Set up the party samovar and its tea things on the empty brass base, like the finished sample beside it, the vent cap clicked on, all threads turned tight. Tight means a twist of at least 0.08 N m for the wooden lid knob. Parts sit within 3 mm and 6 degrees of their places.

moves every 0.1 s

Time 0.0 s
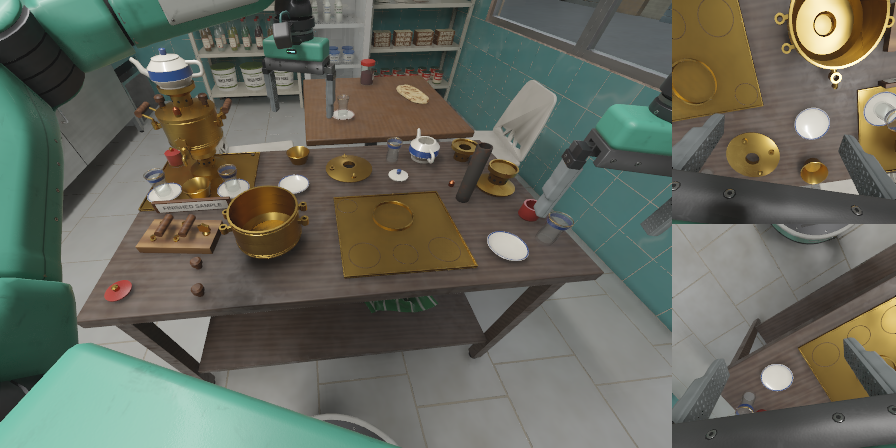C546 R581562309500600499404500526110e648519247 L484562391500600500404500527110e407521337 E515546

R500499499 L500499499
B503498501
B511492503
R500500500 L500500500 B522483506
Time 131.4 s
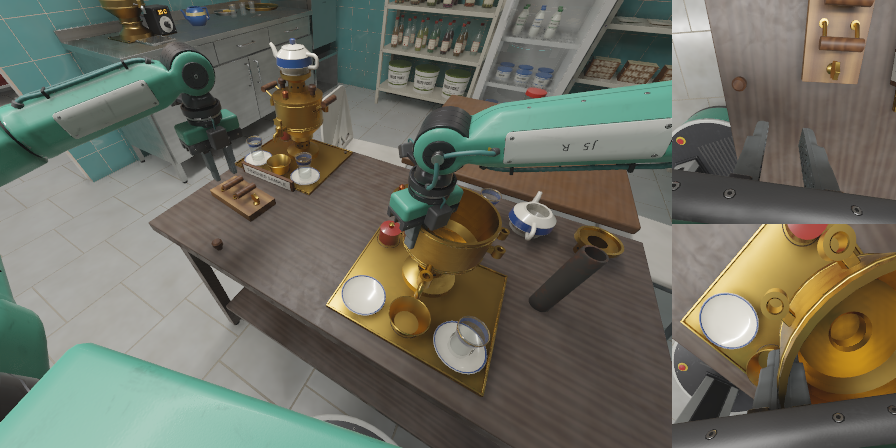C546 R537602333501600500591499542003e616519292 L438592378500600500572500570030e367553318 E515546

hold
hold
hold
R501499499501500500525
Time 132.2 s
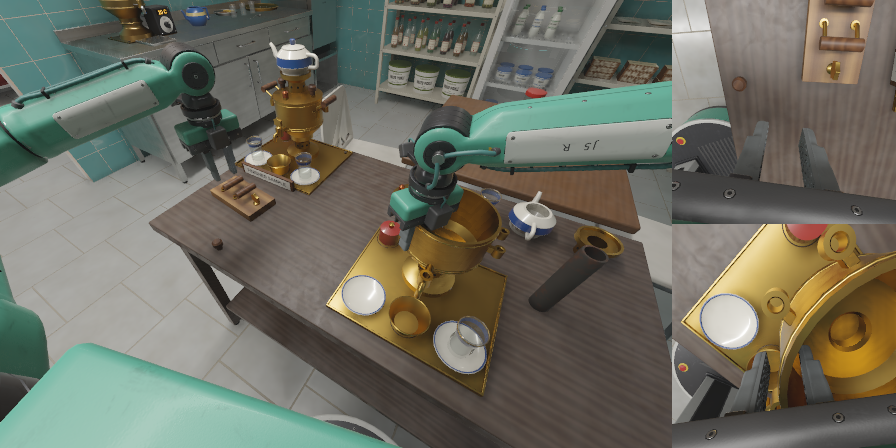C546 R538602333501600500591499542028e616519292 L438592378500600500572500570030e367553318 E515546

R501496498500500500500 L502502502501499500500
R501489498 L502506505
R501475499 L503514512500498500500
R501461499 L505522520500496500500
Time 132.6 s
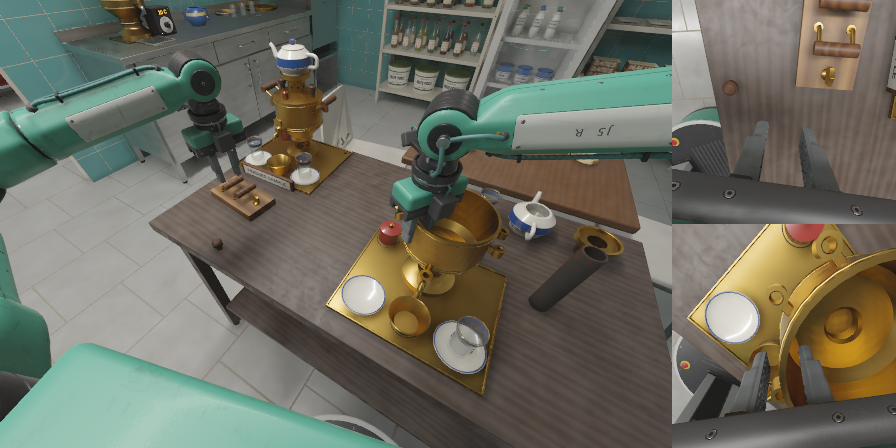C546 R538594333501600500591499542028e616517290 L439597382500600500570500571030e369554320 E515546

R504452502500502500500 L507530528500495500500
R510448506500504501508e502481486 L507536533500494500500
R522463516500509501500 L507534530501494501500
R535483528500515500508 L506529525501495501500
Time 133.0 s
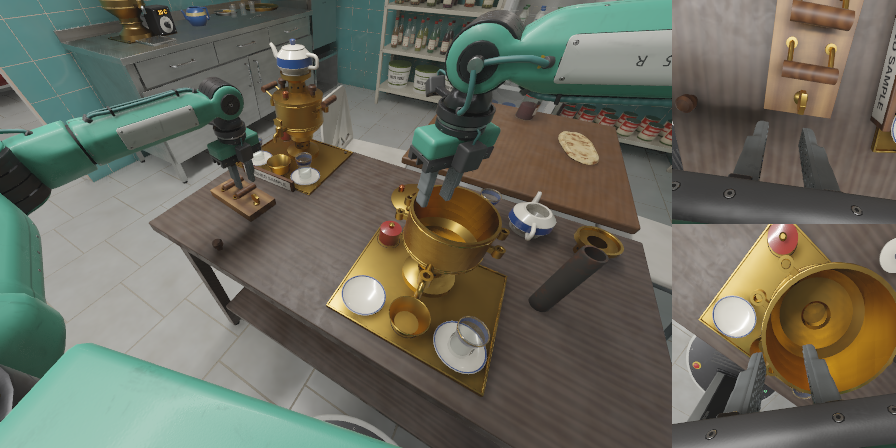C546 R544577339500600500595500532044e618510284 L442612396499600500563500577030e377558327 E515546

R545499535499518500500 L504522516501497500500
R547508538500520500508 L502514507
R547511538501520500500 L501506501
R547511539501520500507e503512505
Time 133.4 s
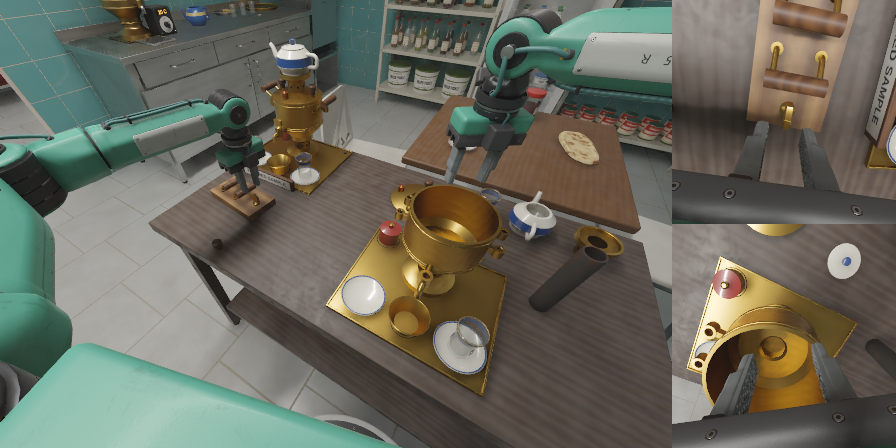C546 R565580356500600500600500503059e623515283 L442618399500600501562500578030e379561329 E515546

R548512539500520500500e500512507 L500499498500499500500
R547512539500520500508 L500498499
R547512539501520500500
R547512539501520500513
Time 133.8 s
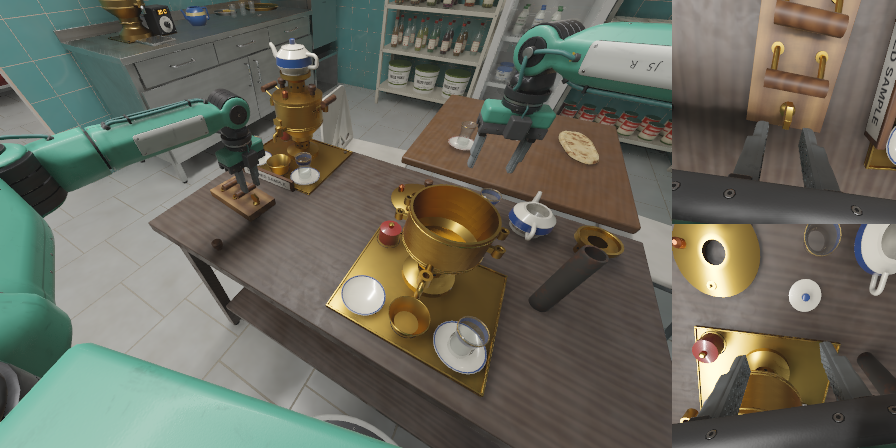C546 R585586373499600499596501472077e622520287 L442618399500600500561500579030e379561329 E515546

R546515538501520500500
R544520537501519499500
R537530532501516499500
R530540525501513500500
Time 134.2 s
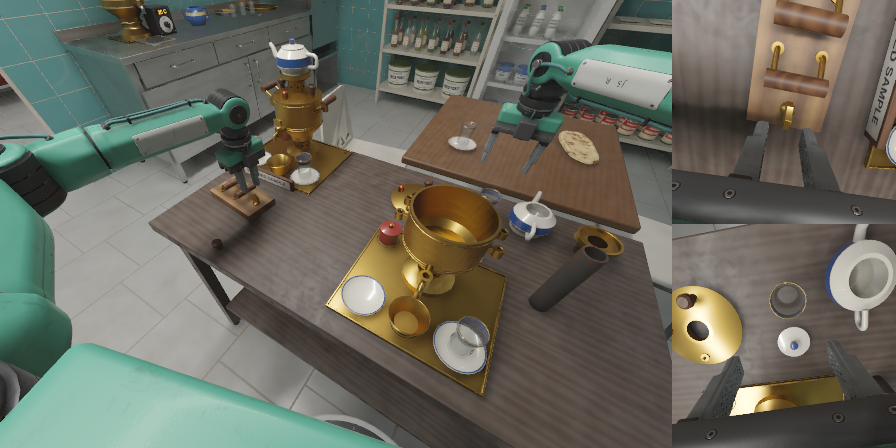C546 R603597388499600499585501448080e617531295 L442618399500600500561500579030e379561329 E515546

R520543516501509500500
R510540509501505499500
R504531503
R501520501
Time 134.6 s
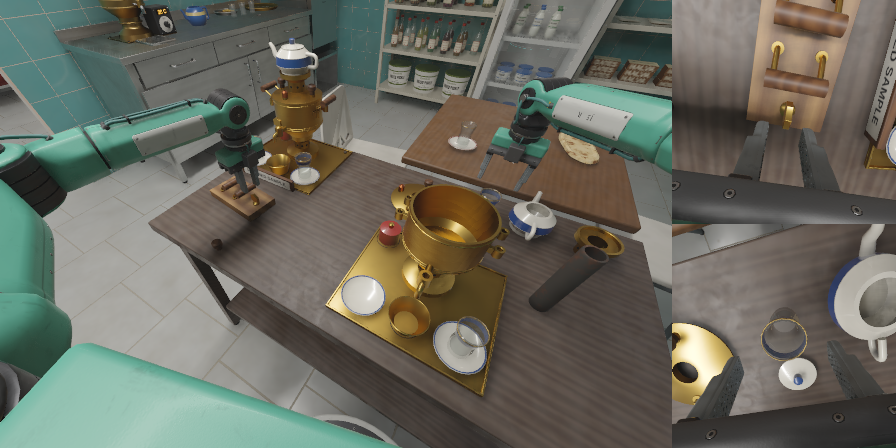C546 R608612392499600500581500442080e615541300 L442618399500600500561500579030e379561329 E515546

R500510499
hold
hold
R500499499
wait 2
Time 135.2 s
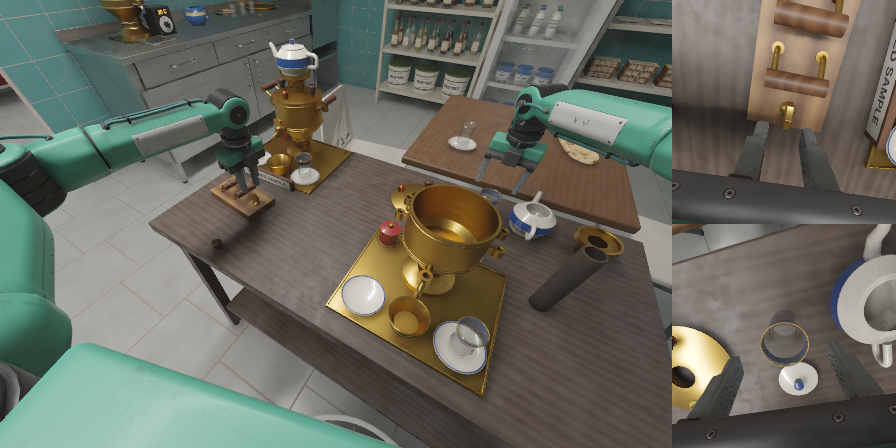C546 R608614392500600500582500442080e615543300 L442618399500600500561500579030e379561329 E515546

hold
R499499498 L501499500
hold
L500499499
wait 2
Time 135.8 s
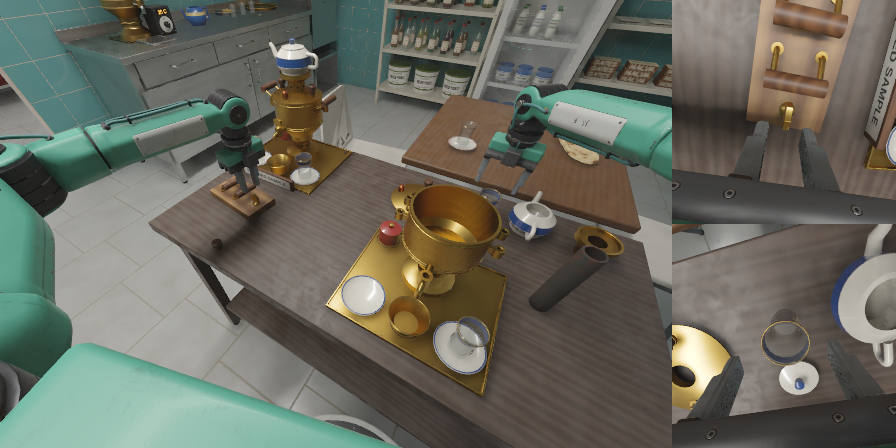C546 R607614392500600500582500442080e615543300 L442618399500600500561500579030e379561329 E515546

L501505500500501500500e504500503
L501512501e505501504
L501520501500501500500
L501524501
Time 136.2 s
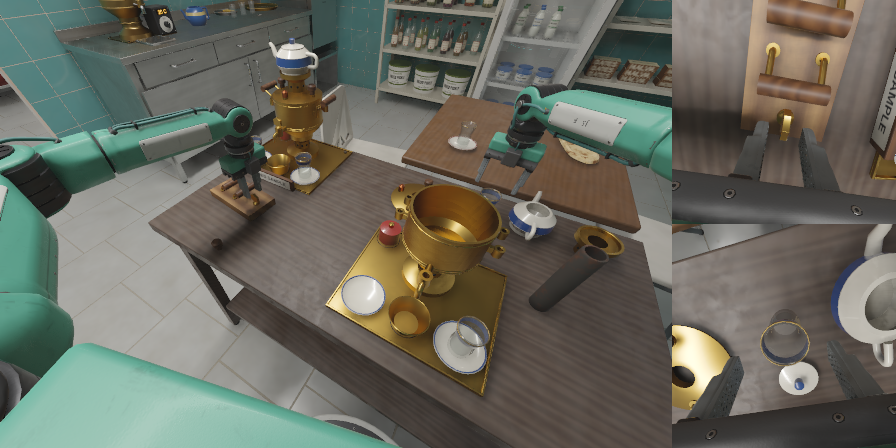C546 R607614392500600500582500442080e615543300 L442625400500600500563500578030e380562329 E515546

L501521500
L500514499
L500506499
hold
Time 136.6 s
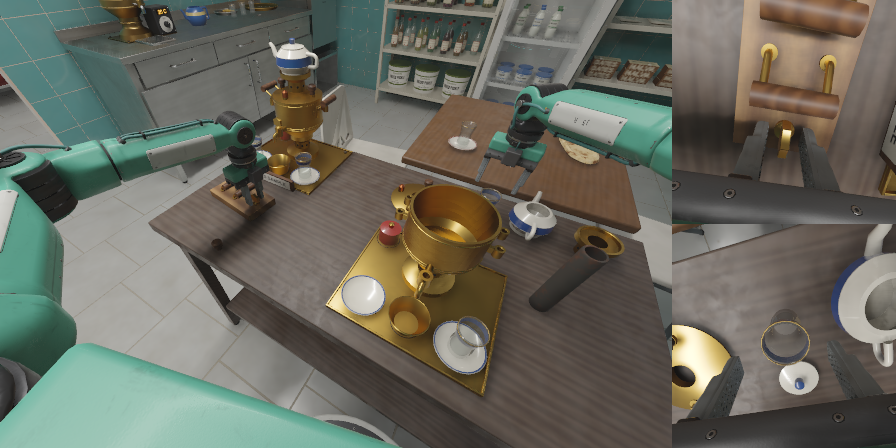C546 R607614392500600500582500442080e615543300 L442631400500600500563500578030e380565330 E515546

hold
L500499499500500500470
hold
hold
hold
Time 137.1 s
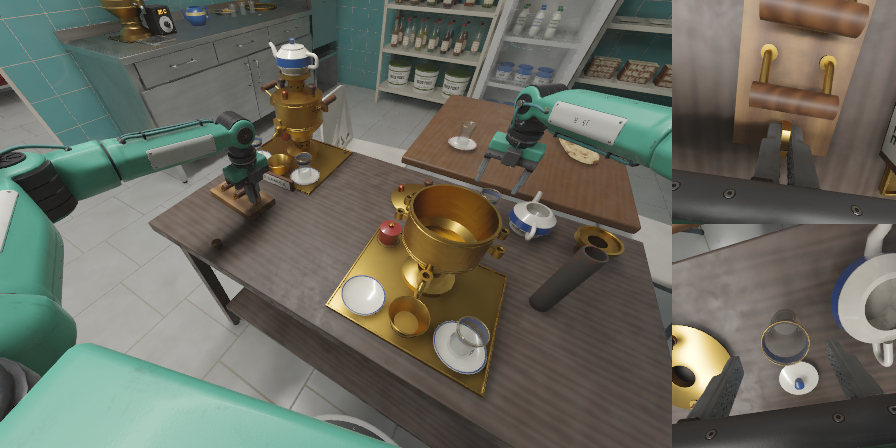C546 R607614392500600500582500442080e615543300 L442631400500600500563500578007e380565330 E515546

hold
hold
L501491499
L501482499
L502468498
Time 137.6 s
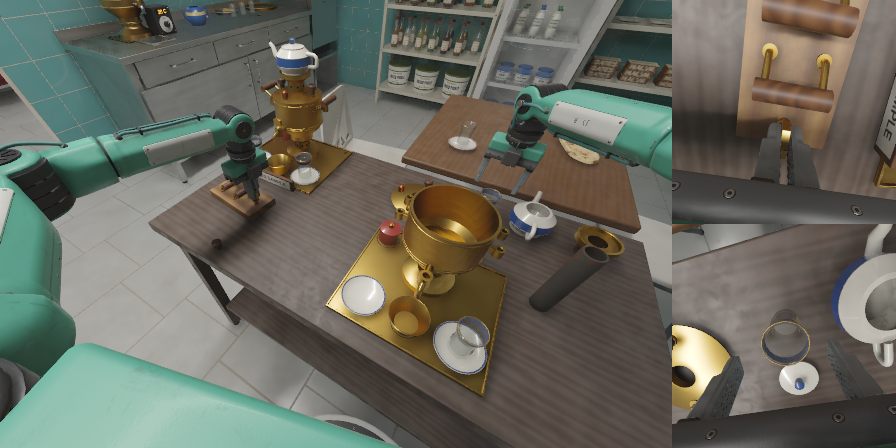C546 R607614392500600500582500442080e615543300 L442626400500600500563500578007e380564330 E515546

L506458494
L517454485e503483503
Re496502503 L529457476500499500500e506483505
L540467467e509489507
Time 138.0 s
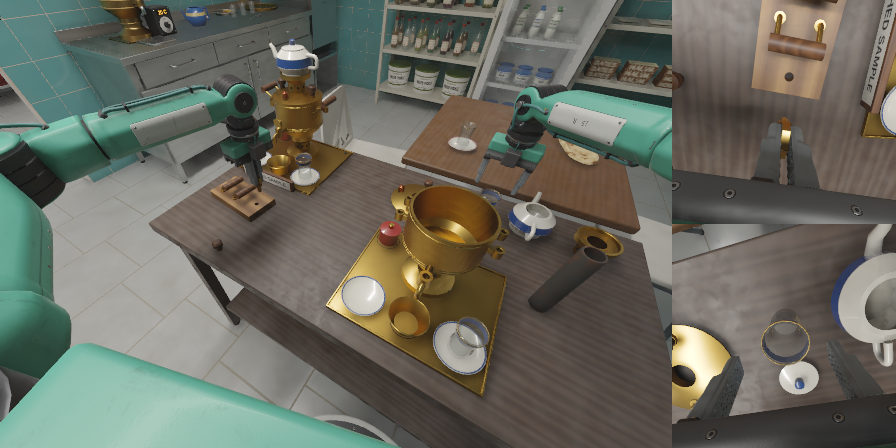C546 R607615392500600500582500442080e615543300 L451608393500600501562499579007e380557330 E515546

L546480462500498500500e514495510
L549485459e516494511
L550486458499498500500
L549485459
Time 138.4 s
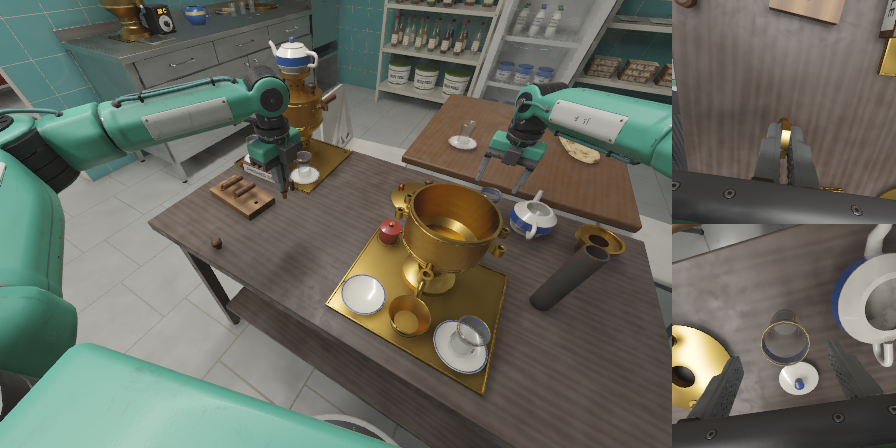C546 R607613392500600500582500442080e615542300 L472600375500600500560500580007e386554334 E515546

L550486458500498500500
L550487457e531493517
L549487458500499499500e536491517
L550486459499498499500e540491517
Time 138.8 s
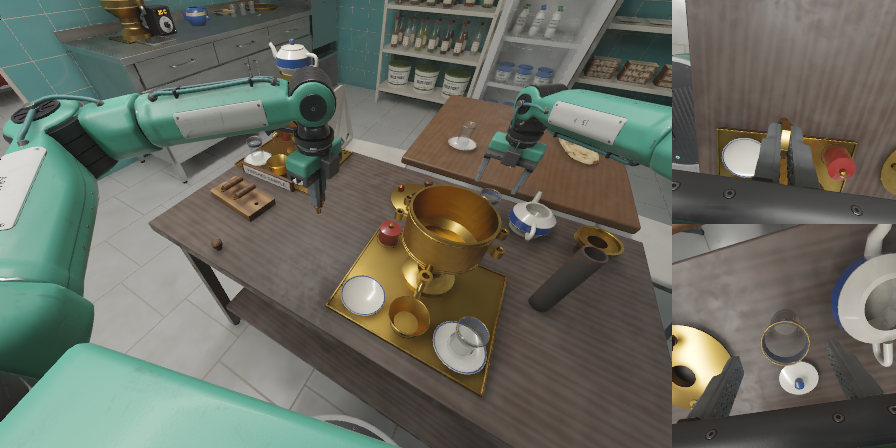C546 R607614392500600500582500442080e615542300 L494596356500600501558499582007e400551341 E515546

L549486459499498500500e544490516
L549486459500498500500e547488514
L549486458
L549486458500499499500
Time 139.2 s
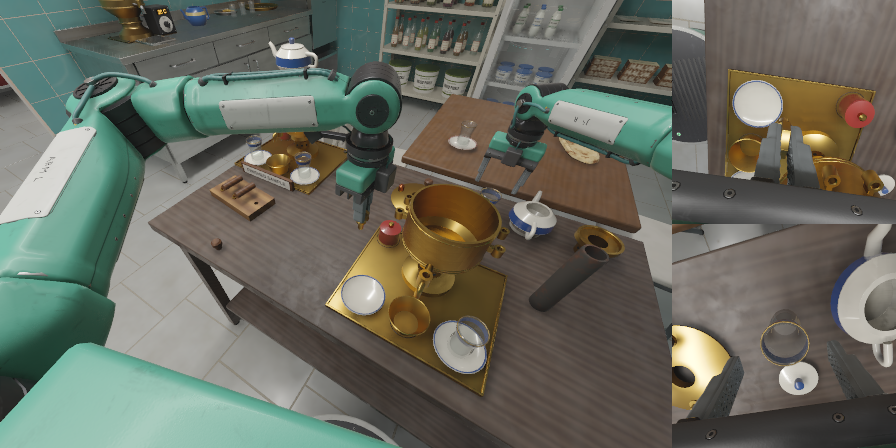C546 R607614392500600500582500442080e615542300 L515589338499600501556500583007e420545347 E515546

L549487458500498499500
L549486459e558486502
L547488460499498500500e555487499
L537498467e545494497
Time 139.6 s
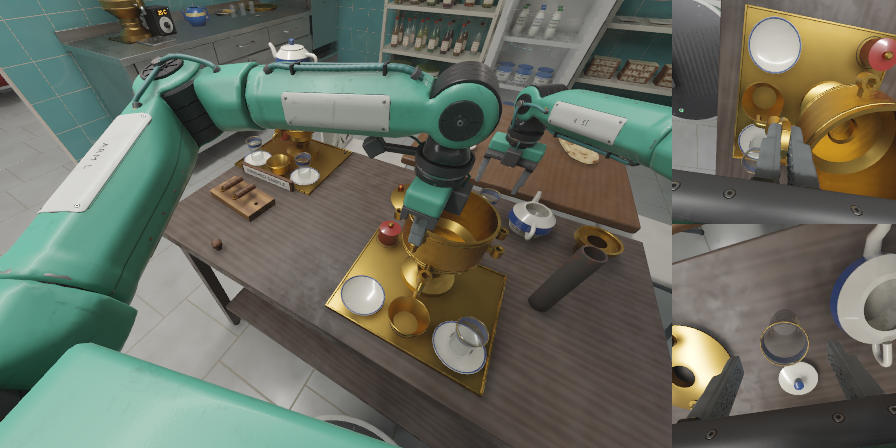C546 R607614392500600500582501442080e614542300 L536585321499600500553500585007e445539349 E515546

L526508477500499499500
L513512488
L503512496
L499507499
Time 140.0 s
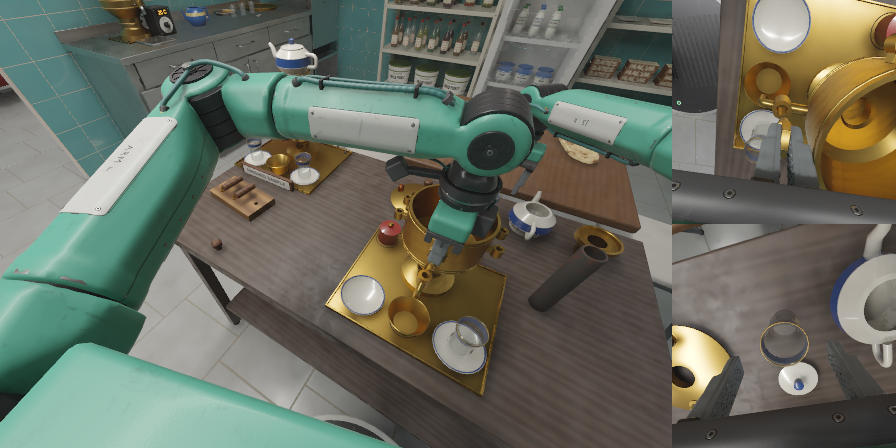C546 R607614392500600500582500442080e614542300 L541590316500600500553500585007e454541348 E515546

hold
hold
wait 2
L498500500
hold
